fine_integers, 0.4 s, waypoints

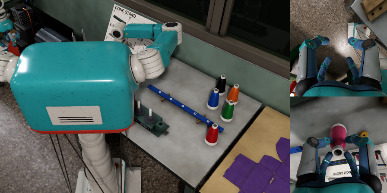R 448 -134 107, -1 -1 -100, 98 -21 0, 41, tips 0 -26 123, 28 0 123, 0 28 123, -29 0 123. L 360 394 325, 1 0 -100, 66 -75 0, 58, tips 0 35 123, 35 0 123, 0 -36 123, -36 0 123. Base. Camera -783 -255 1116, 69 0 -72, -1 -100 -1
44795,-13384,10685,24460,19697,-117,4085,0,-2621,12327,2767,0,12306,0,2804,12301,-2904,0,12285,35997,39366,32489,29379,11070,81,5768,0,3530,12344,3537,0,12330,0,-3578,12322,-3603,0,12266,0,0,0

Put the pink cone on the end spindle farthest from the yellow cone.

44751,-13395,9071,24451,19706,-115,1903,0,-997,11788,614,0,11541,0,663,11558,-835,0,11611,35992,39376,32489,29379,11071,84,5782,0,3613,12330,3594,0,12326,0,-3587,12316,-3614,0,12259,4,0,0
